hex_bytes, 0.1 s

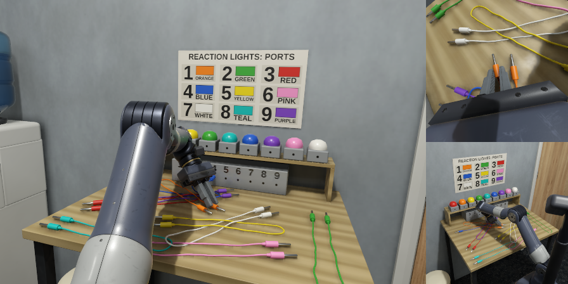R 6 338 777, 49 75 -45, -67 -1 -74, 12. Base. Camera 1175, 1 20 98, 100 -3 0

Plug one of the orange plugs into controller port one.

8247FD7D8800800800FFF800800800
